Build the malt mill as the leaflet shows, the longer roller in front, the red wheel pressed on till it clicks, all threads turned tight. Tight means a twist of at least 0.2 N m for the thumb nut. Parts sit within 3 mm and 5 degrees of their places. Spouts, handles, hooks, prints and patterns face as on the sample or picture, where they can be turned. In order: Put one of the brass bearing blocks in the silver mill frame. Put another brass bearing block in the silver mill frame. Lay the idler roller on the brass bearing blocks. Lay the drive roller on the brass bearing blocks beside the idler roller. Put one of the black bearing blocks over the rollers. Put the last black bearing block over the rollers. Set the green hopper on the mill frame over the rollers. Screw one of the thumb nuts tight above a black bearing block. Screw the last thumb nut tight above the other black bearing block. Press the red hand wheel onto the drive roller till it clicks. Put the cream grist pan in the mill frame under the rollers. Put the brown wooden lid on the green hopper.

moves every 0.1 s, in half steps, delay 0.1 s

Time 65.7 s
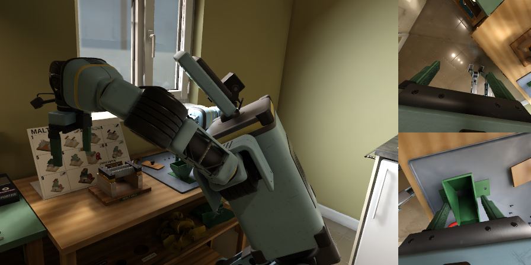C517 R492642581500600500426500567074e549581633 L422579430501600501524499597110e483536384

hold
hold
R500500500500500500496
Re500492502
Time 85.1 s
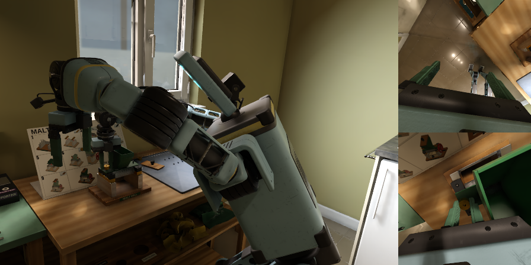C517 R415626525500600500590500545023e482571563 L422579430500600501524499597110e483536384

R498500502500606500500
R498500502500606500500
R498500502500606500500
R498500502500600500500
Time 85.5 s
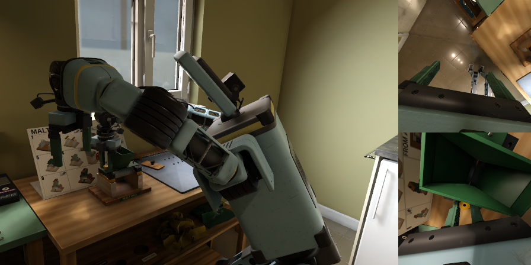C517 R415626525500600500594500466023e482570563 L422579430501600501524499597110e483536384

R500500502500562500500
hold
R500500502500504500500
hold
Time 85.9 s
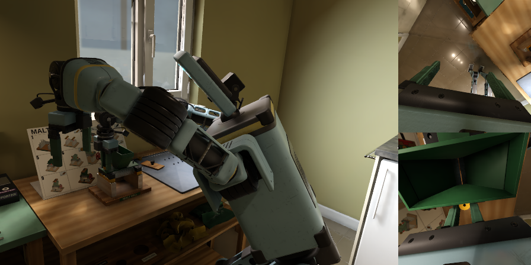C517 R415626525500600500575500434023e482569563 L422579430501600501524499597110e483536384

hold
R500500502500454500510
R500500502500408500509
R500500500500392500500
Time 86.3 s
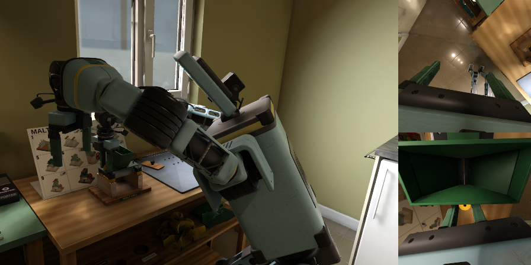C517 R415627526500600500588500453032e482570563 L422579430501600501524499597110e483536384

R500500500500392500500e500502500
R500500500500392500500
R500498498500394502500
R500500500500394502500
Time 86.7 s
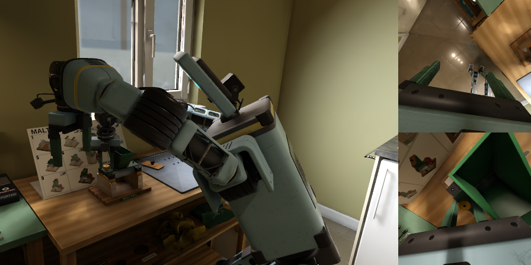C517 R415626526500600500595500532032e482571563 L422579430501600501524499597110e483536384

R500502500500392500500
R500500500502392500500
R500498498500394500500
R500500500500394500500
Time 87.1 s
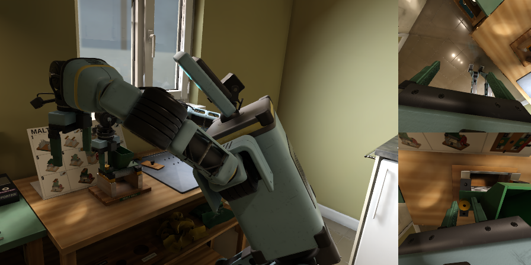C517 R415626526500600500542500591032e482572564 L422579430501600501524499597110e483536384

R500502502500394500500
R500500500500392500500
R500500500500392500500
R500500500500392500500
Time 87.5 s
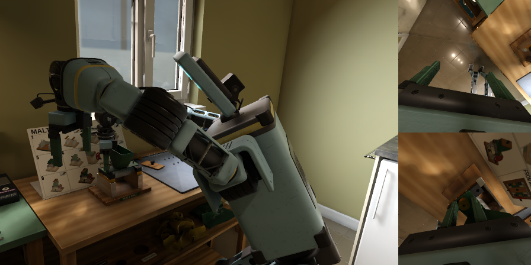C517 R415626526500600500463500593032e481574564 L422579430501600501524499597110e483536384

R500500500500394500500
R500500500500394500500
R500500500500392500500e500494498
R500500500500392500500
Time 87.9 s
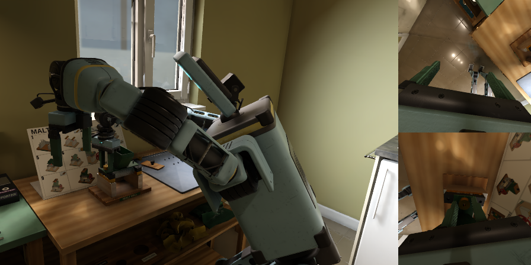C517 R415626526500600500407500537032e481575564 L422579430501600501524499597110e483536384

R500500498500394500500
R500504500500394500500
R498500500500392500500
R500500500500392500500
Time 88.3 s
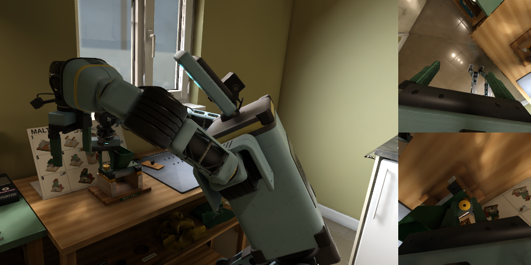C517 R415627526500600500409500458032e481575564 L422579430501600501524499597110e483536384

R500500500500392500500
R500498502500394500500
R500500500500402500500
R500500500500438500500
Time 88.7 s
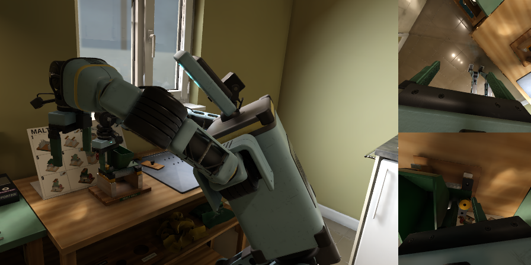C517 R415626526500600500468500405032e481576564 L422579430501600501524499597110e483536384

R500500500500486500492
R500500500500542500500
R500500500500586500500
R500500500500604500492
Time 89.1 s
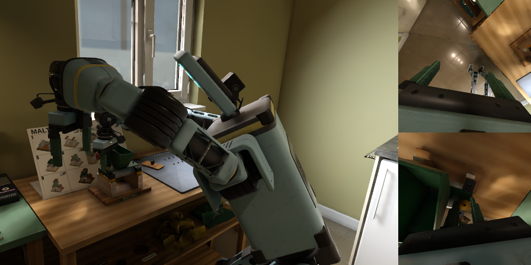C517 R415626526500600500464500407025e481576564 L422579430501600501524499597110e483536384

R500500500500608500500
R500500500500608500492
R500500500500608500500
R500500500500606500500
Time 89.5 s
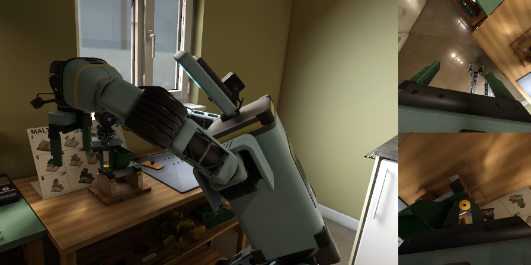C517 R415626526500600500407500463024e481576564 L422579430501600501524499597110e483536384

R500500500500606500500
R500500500500606500500e500488498
R500500500500608500500
R498500500500608500500
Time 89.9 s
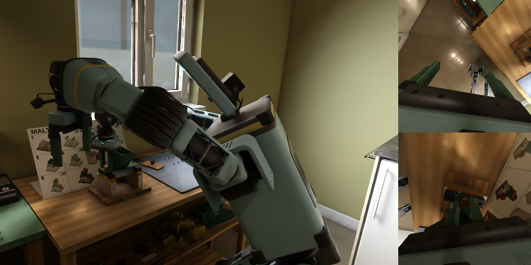C517 R415627526500600500409500542024e481574564 L422579430501600501524499597110e483536384

R498500500500606500500
R498500500500608500500
R498500500500608500500
R498500502500606500500
